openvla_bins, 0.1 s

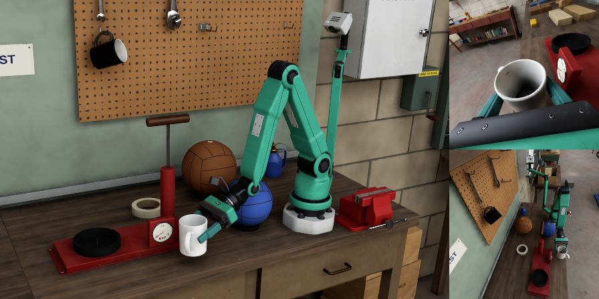R -88 234 1590, -73 58 -37, -60 -27 75, 78. Camera 845, 4 -94 -33

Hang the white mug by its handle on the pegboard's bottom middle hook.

127 110 126 124 135 125 158
